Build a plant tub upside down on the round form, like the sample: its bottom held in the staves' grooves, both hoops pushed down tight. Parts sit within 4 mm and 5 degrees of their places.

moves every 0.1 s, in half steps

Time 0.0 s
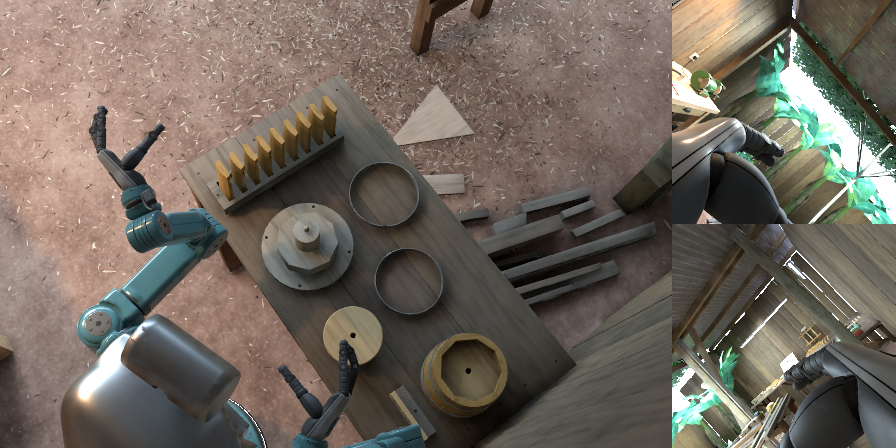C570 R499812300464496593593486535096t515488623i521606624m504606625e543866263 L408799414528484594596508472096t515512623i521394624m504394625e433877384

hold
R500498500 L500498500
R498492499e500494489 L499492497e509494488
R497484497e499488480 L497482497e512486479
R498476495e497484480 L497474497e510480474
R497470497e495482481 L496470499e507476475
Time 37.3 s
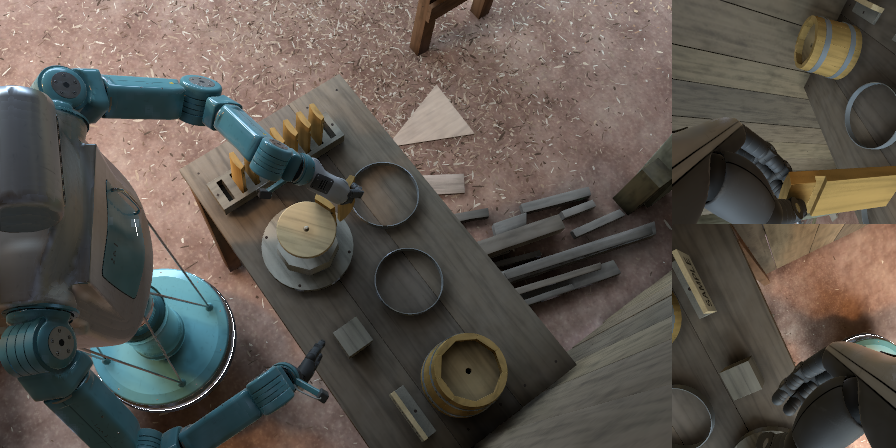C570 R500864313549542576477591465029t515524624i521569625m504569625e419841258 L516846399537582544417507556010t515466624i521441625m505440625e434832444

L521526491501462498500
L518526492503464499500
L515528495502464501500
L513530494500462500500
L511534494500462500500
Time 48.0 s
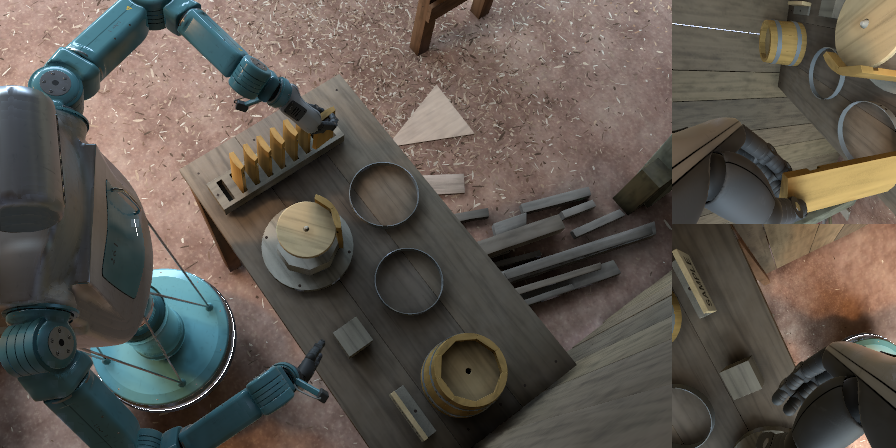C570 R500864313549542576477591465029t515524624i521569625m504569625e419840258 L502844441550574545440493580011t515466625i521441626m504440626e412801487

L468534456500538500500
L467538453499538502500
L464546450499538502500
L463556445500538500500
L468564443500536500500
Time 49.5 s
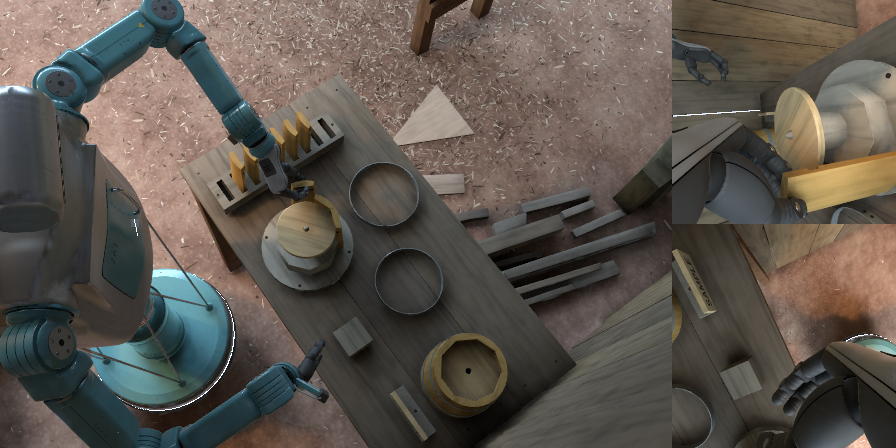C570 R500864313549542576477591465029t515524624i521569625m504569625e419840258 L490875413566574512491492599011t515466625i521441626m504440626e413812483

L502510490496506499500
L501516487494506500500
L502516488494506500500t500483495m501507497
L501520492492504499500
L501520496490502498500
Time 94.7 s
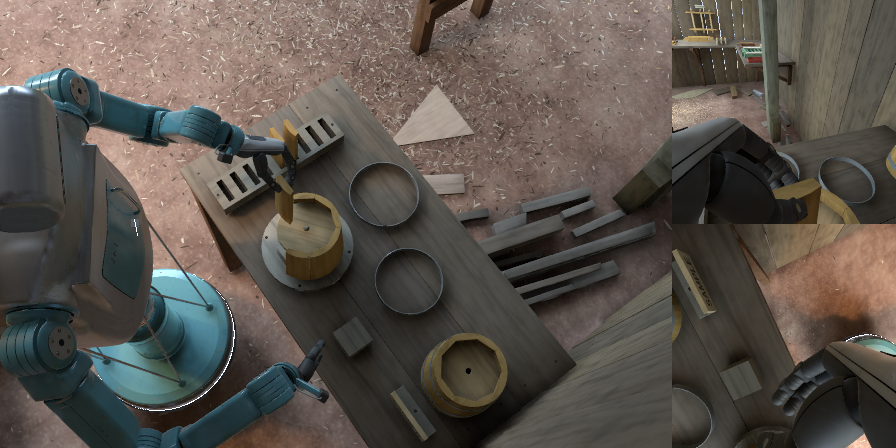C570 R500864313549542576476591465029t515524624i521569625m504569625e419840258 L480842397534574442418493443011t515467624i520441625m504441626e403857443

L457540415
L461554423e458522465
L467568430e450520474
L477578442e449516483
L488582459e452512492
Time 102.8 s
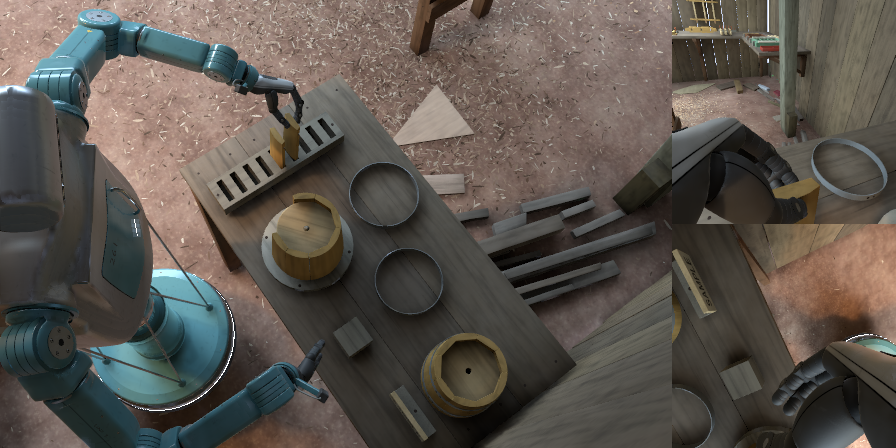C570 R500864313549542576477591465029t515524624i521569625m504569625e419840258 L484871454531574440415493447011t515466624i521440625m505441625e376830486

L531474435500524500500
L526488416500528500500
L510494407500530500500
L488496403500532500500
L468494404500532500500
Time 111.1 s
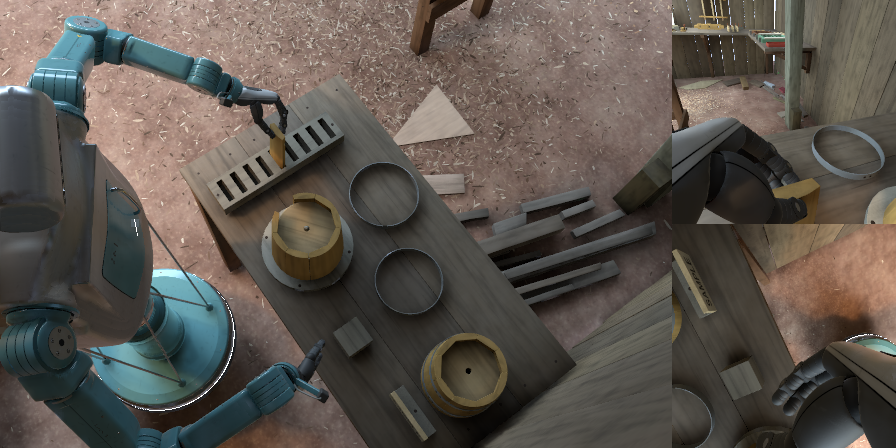C570 R500864313549542576477591465029t515524624i521569625m504569625e419841258 L474876451533574442418492443011t515466624i521441626m504440625e367833484

L503444493500512500500
L506454483500522500500
L509470471500530500500
L511484461500536500500
L512490451500538500500
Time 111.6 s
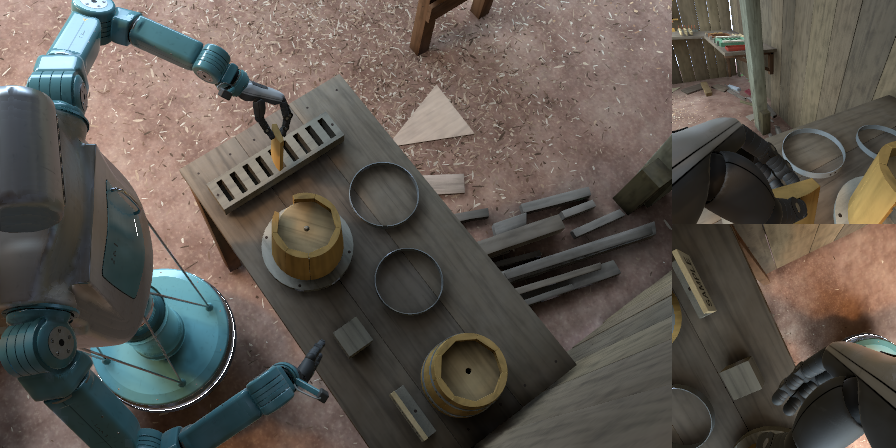C570 R500864313549542576477591465029t515524624i521569625m504569625e419841258 L475867444518574436406492466011t515466624i521441626m504440625e374822491

L513494445500538500500
L510498440498538499500
L508500441498540499500
L505500442500540500500
L504498446501540498500
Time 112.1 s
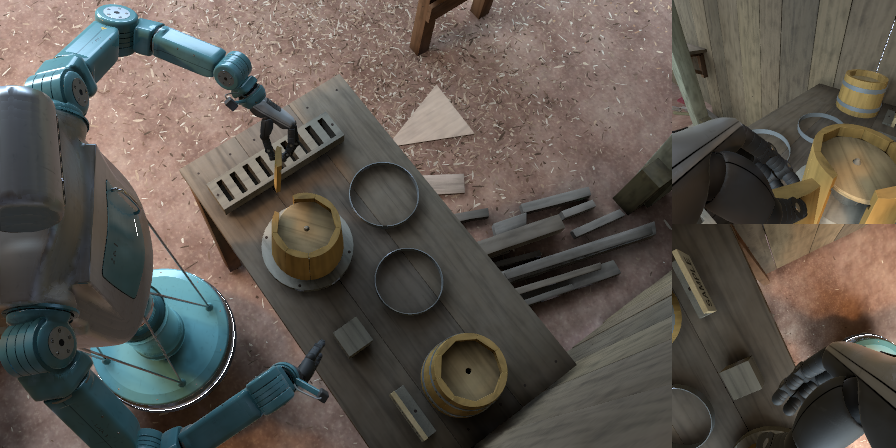C570 R500864313549542576477591465029t515524624i521569625m504569625e419840258 L476867428493574433400492501011t515466624i521441626m504440625e386827487

L502498449501538498500
L501498453500538500500
L501496458500540500500
L499496463500540500500
L498496467500538500500
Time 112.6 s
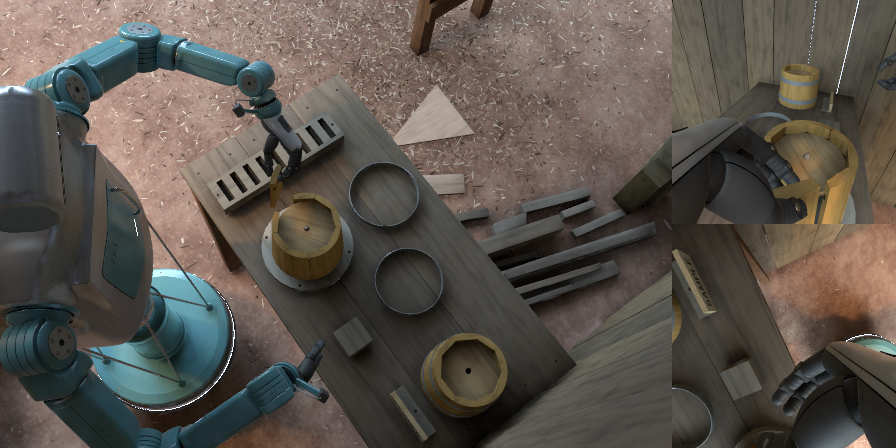C570 R500864313549542576477591465029t515524624i521569625m504569625e419840258 L475866416470574440408493537011t515466624i521441626m504440625e399833480

L499496470500538500500
L500498472500538500500t501483494m501506498
L502504477500536500500
L505510481500534500500
L507518481500528500500
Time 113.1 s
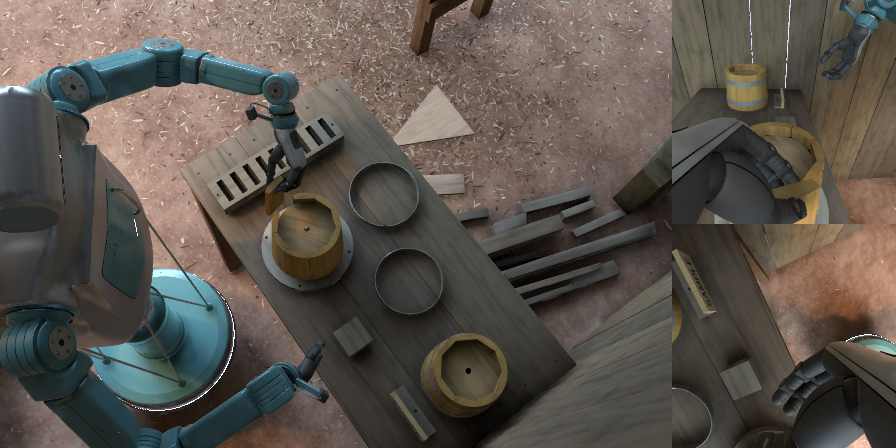C570 R500864313549542576477591465029t515524624i521569625m504569625e419840258 L475867410452574453425493566011t514466624i521441625m504440626e412834471

L511528483500518500500
L511530487502508501500
L510524491
L507516494500500500500
hold
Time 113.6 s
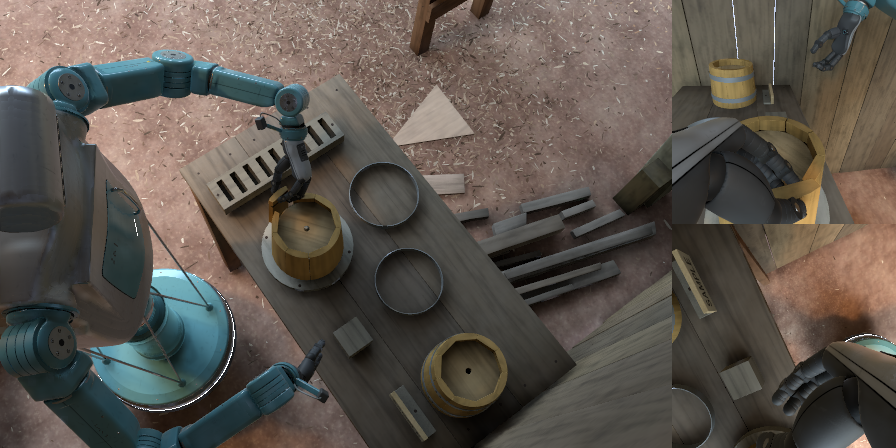C570 R500864313549542576477591465029t515524624i521569625m504569625e419841258 L477874407449574456430493571011t514466624i521441625m504440626e417836465

hold
hold
L503504497501500498500
L507510494499498497500
L508514490498498495500
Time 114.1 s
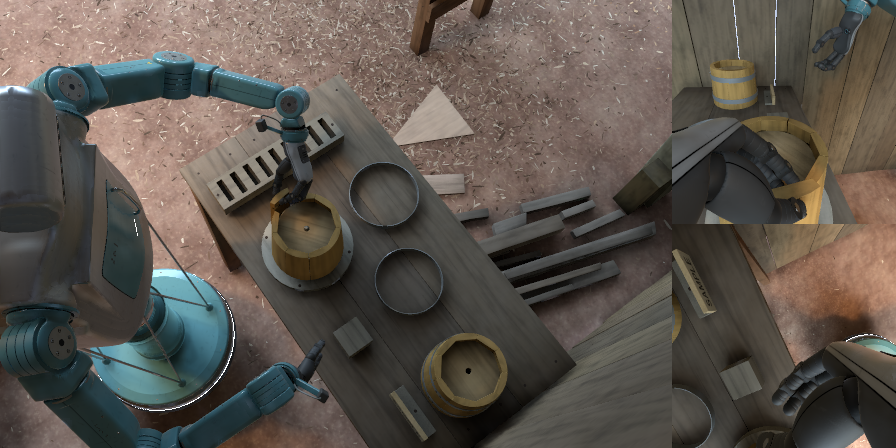C570 R500864313549542576477591465029t515524624i521569625m504569625e419840258 L478875407450574456429494570011t514466624i521441625m504440626e417837464

L508518490498498495500
L505520491496498494500
L503522497494500493500
L502518501494500493500
L501512498
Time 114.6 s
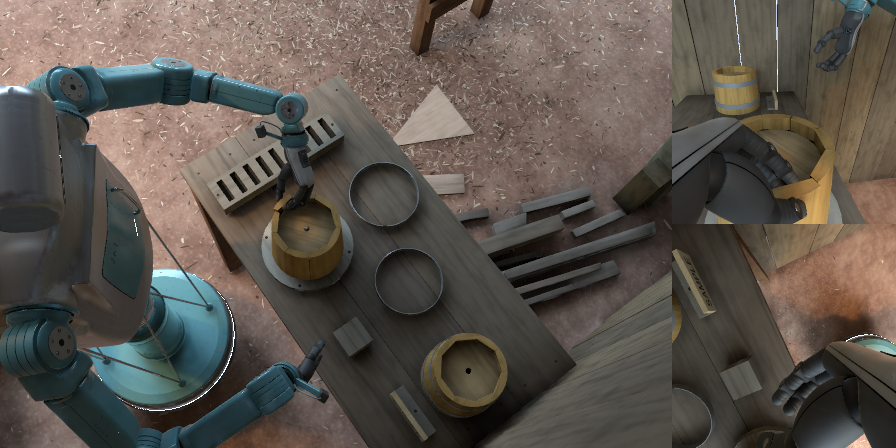C570 R500864313549542576477591465029t515524624i521569625m504569625e419841258 L479880405455575452428501570011t515466624i521441626m504440626e416839462

L504506495502500501500
L507502494504500506500
L507502494506500507500
L507500494507500505500
hold
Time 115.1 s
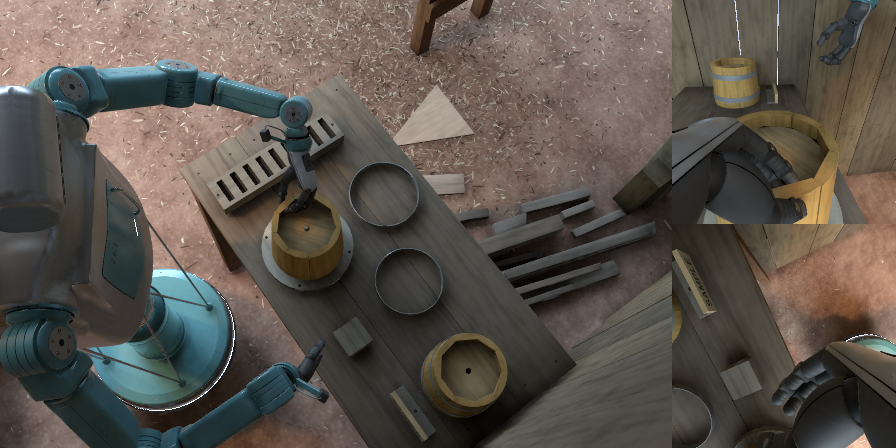C570 R500864313549542576477591465029t515524624i521569625m504569625e419840258 L481881404452575455428495569011t515466624i521441626m504440626e419838460

L501500498
hold
hold
R499496502498494499500 Lt501492498i499506498m500503499
R501490503496486499500 Lt500499500i500501500m500501500
R501482503495476496500 Lt500501500i500499500m500499500
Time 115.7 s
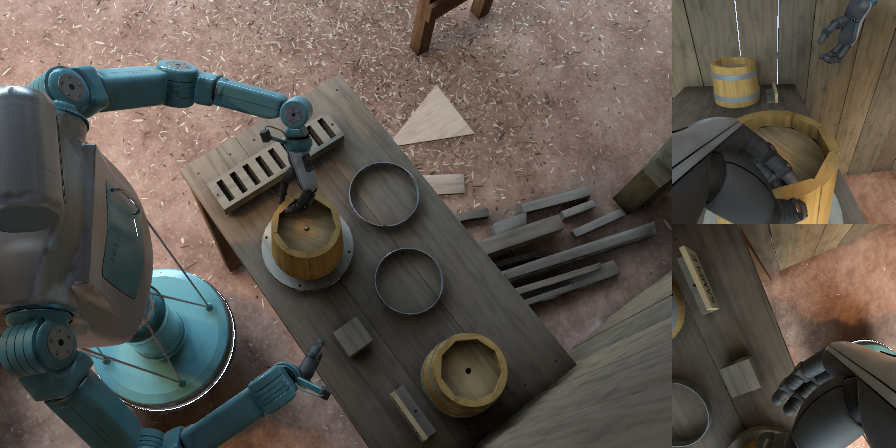C570 R500862314544543578480590461029t515524624i521569625m504569625e420840258 L481881404452575455428495569013t515468625i521440626m504440626e419838460

R500478504494468493500 Lt500501500i500498500m500498500
R499476502493464491500 L500494500t500502500i500498500m500497500
R500476500495464490500 L500484500t500502500i500497500m500497500
R499478497496464488500 L500470500500496500500t500504500i500496500m500496500
R498480495495464485500 L501460498501492498500t501503500
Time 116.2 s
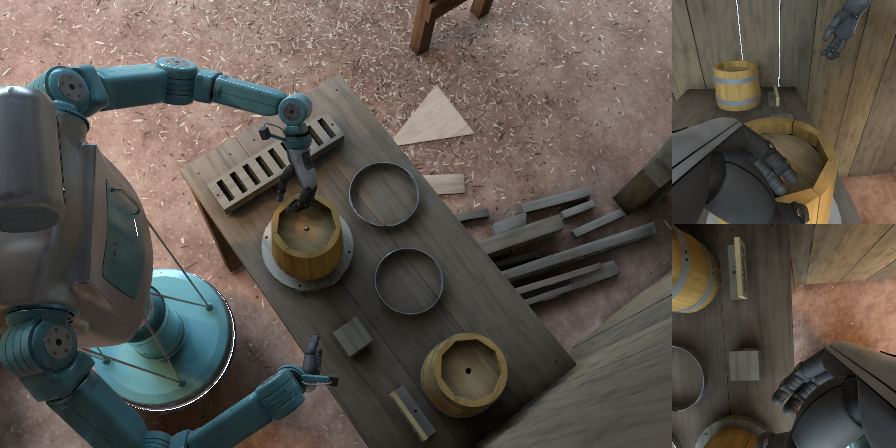C570 R499856314521545587503589454029t515524624i521569625m504569625e424835256 L481876403453575455427495568021t514471625i521435626m504435626e419838461

R498480495494466483500 L500456496502484494500
R497482497494466483500 L500456489501474492500
R499482497492466482500 L502458484502468490500m500500499e466494534
R499484497493468480500 L505460481501466487500e469494531
R498484499493470478500 L510460478501466487500
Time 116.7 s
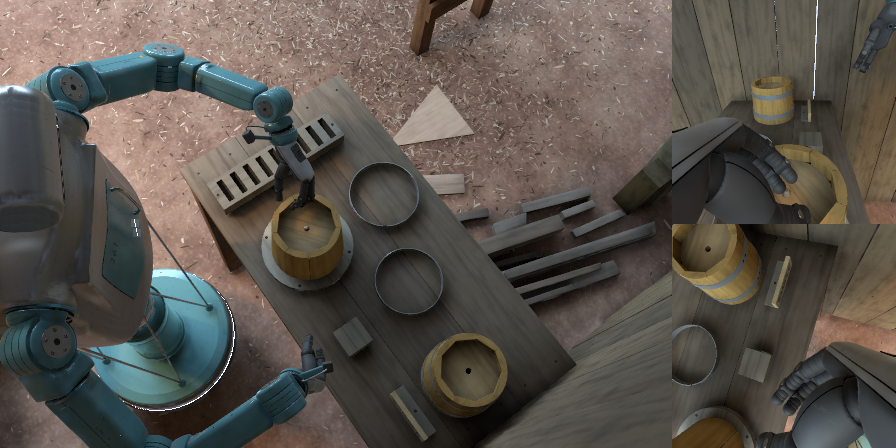C570 R497852313501549587533582453029t515524624i521569625m504569625e425831254 L482865399473580446412502547023t515472625i521434626m504434625e412836469

R500484500494470476500 L514456475501466487500
R501482503492472476500 L520450480500466489500
R500484504492472476500 L527444485498464493500
R500484506493472474500 L532434495496464499500
R500482506493474474500 L533424504495464502500
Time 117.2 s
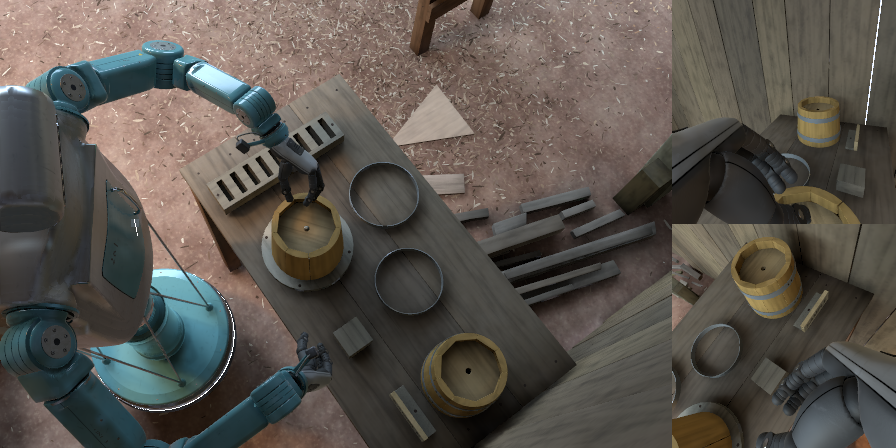C570 R497847314491556582563567461029t515524624i521569625m504569625e425830252 L490849395497580441402508516023t515472625i521434626m504434625e411835470

R501482509491474473500 L533420515495466507500
R502482511492474471500 L529422520496468511500
R501482515494476472500 L521444517496476509500
R502480518494476472500 L511468511497484507500
R503478520492476471500 L504486506
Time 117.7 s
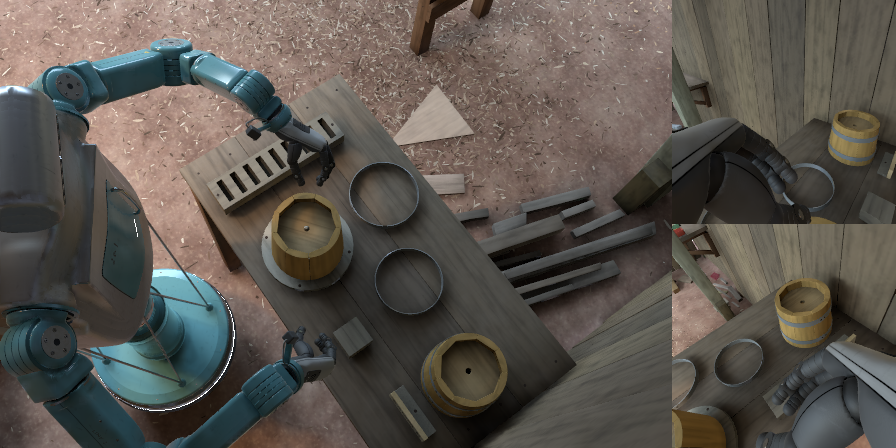C570 R497843317488565575584547472029t515524624i521569625m504569625e424829251 L496835399504579438400501494023t515472625i521434626m504434625e418831469

R503478525492476471500
R503478531492476471500
R504476536492478471500
R504474545490478470500
R505474553489476472500
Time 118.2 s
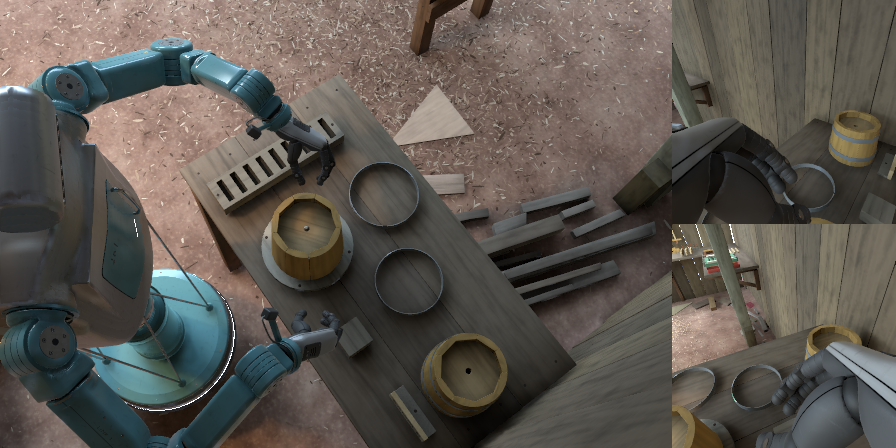C570 R499836327492575565598518491029t515524624i521569625m504569625e427829254 L496834399505579438400500493023t515472625i521434626m504434625e419830469

R505480566487476473500
R504484574486478475500
R503492565490482481500
R502500546496488488500
R500502522498494493500
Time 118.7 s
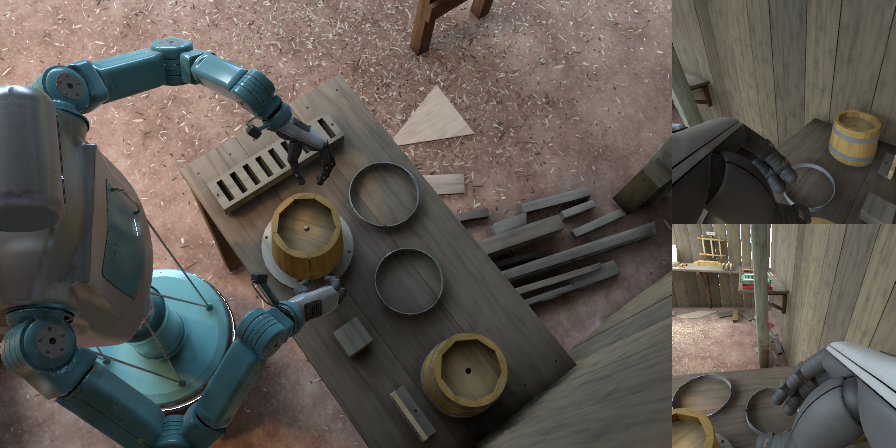C570 R500834342495582558600501506029t515524624i521569625m504569625e435830263 L496834399504579438400500493023t515472625i521434626m504434625e419830469

R500502506
hold
hold
hold
Lt500504501i500494501m500504498
Lt499516502i498481502m501516486
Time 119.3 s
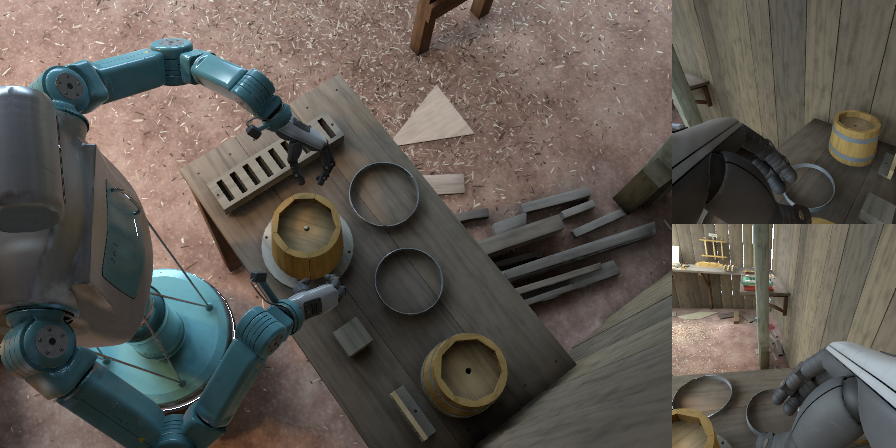C570 R500834342496582557600500507029t515524624i521569625m504569625e435830263 L496834399504579438400500493026t515475625i521431627m504437623e419830469

Lt500529500i496469500m501520469
Lt500533498i494468497m501517460
Lt501525497i496479496m501507469
Lt500513497m501501482
Lm501500492
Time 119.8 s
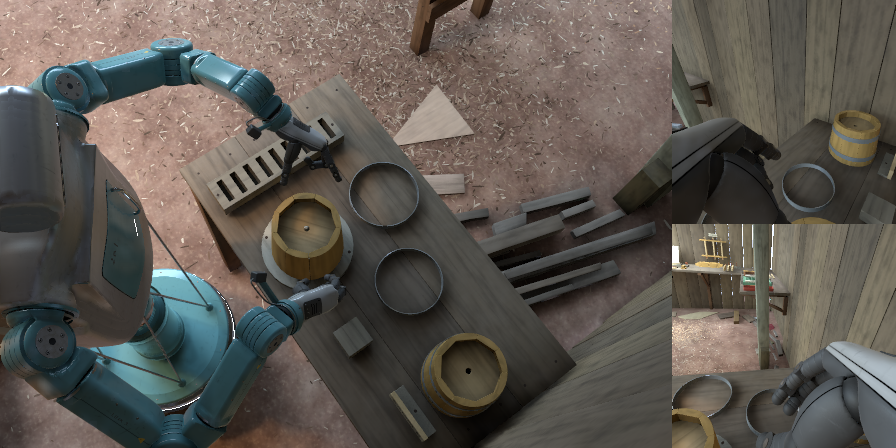C570 R500834342496582557600500507029t515524624i521569625m504569625e435830263 L496834399504579438400500493070t515511623i516395624m506457577e419830469

Lm500499496
Lm500500498
Rt500497501i499506501m500496498
Rt500486502i498518502m501484486
Rt500473501i496529500m501477469
Rt500469498i495529497m501480461
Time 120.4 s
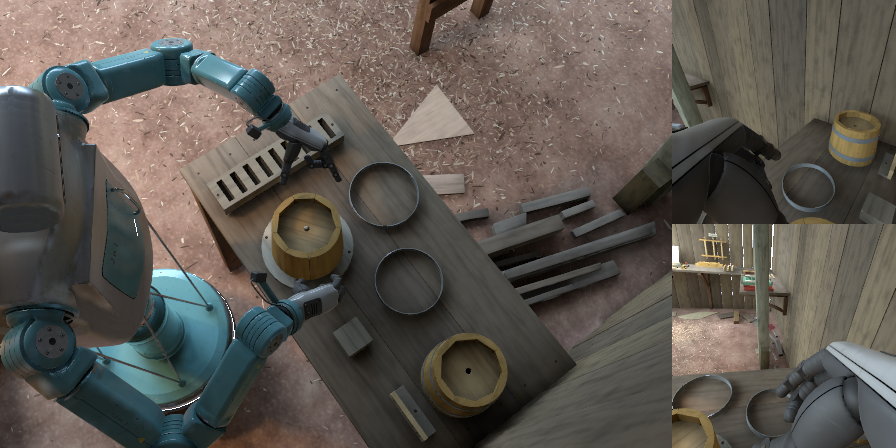C570 R500834342496582557600500507038t515516626i520581627m505557616e435830263 L496834399504579438400500493071t515512623i516395624m506457574e419830469

Rt500477497m501493469
Rm501500482
Rm501500491
hold
Rm500499498
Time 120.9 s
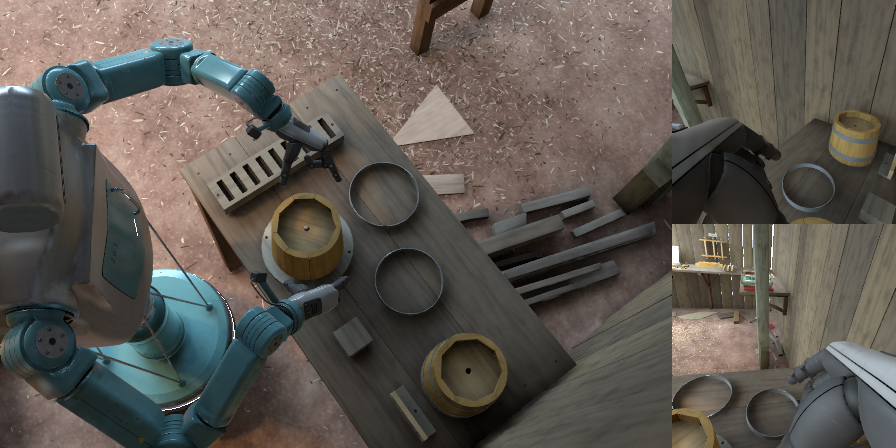C570 R500834342496582557600500507071t515488623i515605624m506544575e435830263 L496834399504579438400500493071t515512623i516395624m506457574e419830469

hold
hold
B504495505
B511485515
B520473527
B528463537
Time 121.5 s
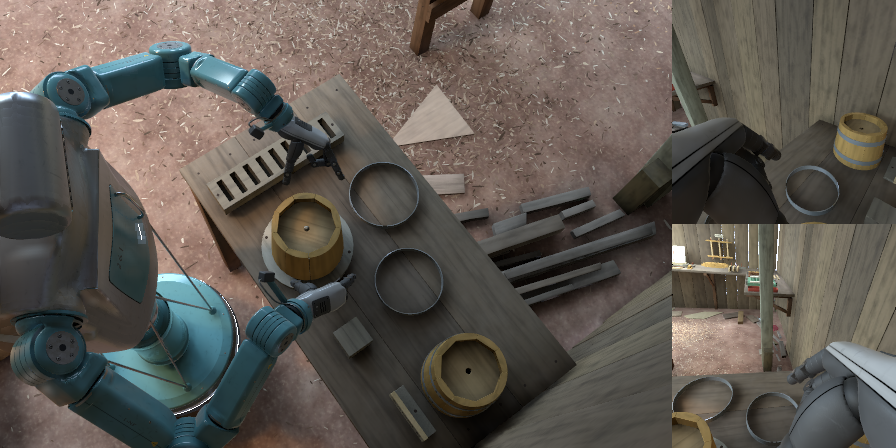C570 R505834343494582557599500512071t515488623i515605624m506544575e445830260 L499834400507578438401500489071t515512623i516395624m506457574e419830465

B533457543
B534456545
B533458543
B529463538
B522472529
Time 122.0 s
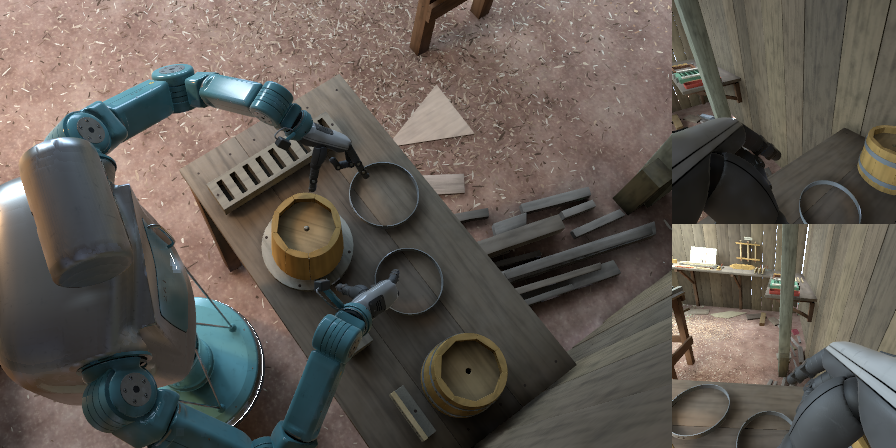C570 R528834344484582555596500528071t515488623i515605624m506544575e481830253 L512834398517579441404500473071t515512623i516395624m506457574e422830451

B512483518
hold
hold
hold
hold
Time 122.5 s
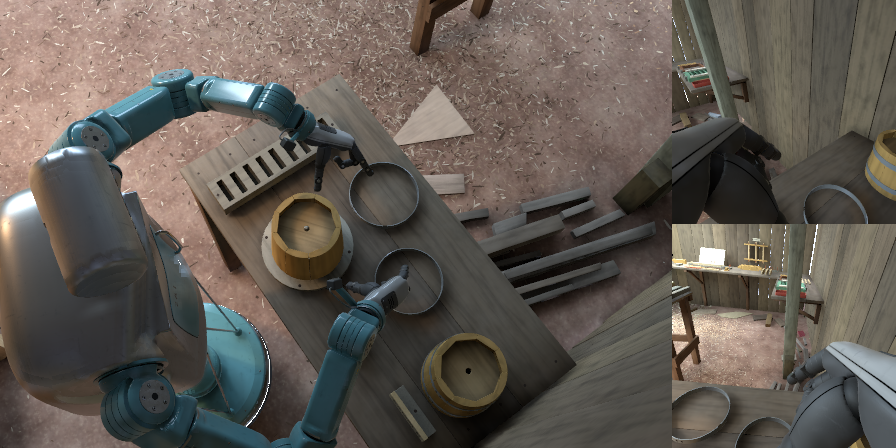C570 R531834345483582555595500531071t515488623i515605624m506544575e487830252 L514834399519579441405500470071t515512623i516395624m506457574e422830448

hold
hold
hold
hold
hold
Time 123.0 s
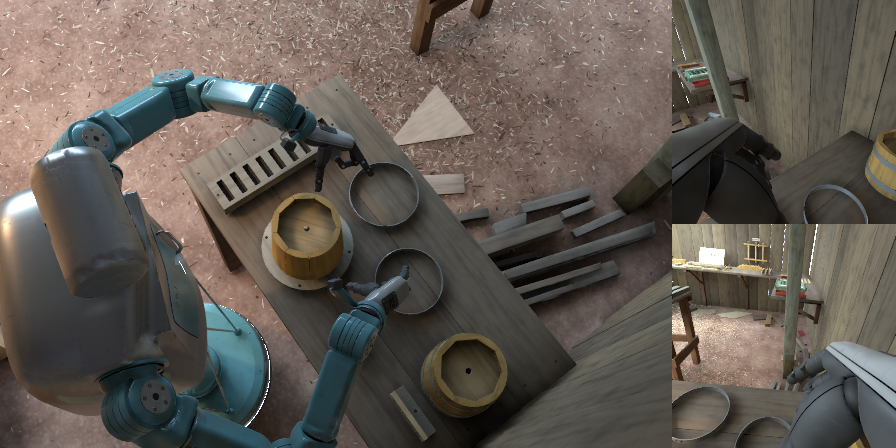C570 R531834345483582555595500531071t515488623i515605624m506544575e487830252 L514834399519579441405500470071t515512623i516395624m506457574e422830448

hold
hold
R500508500e499510502 L500508500e501510498
R500522500e500528506 L500522500e503526497
R502534501e502544507 L502534501e504542495
